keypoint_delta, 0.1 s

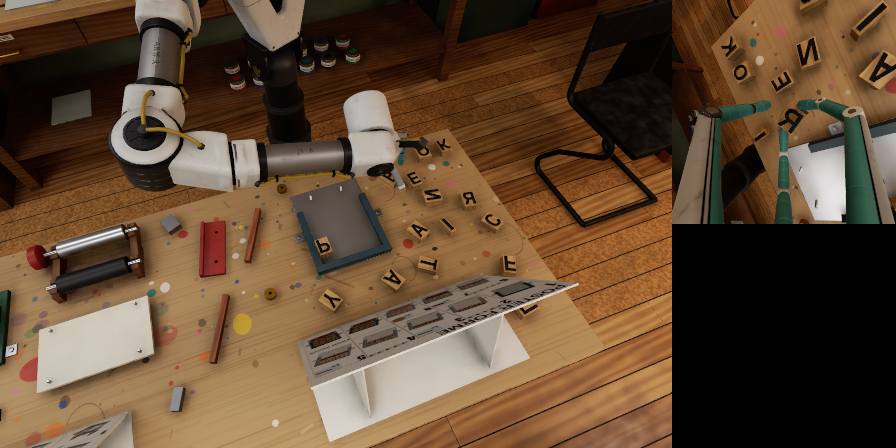R 118 771 647, 26 91 33, -57 42 -71, 47, tips 0 -30 200, 26 15 199, -26 15 200. Base. Camera 839, -2 84 54, 100 3 0

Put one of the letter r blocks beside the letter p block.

R497500497494506487510494509t500500500i498500500m504499499
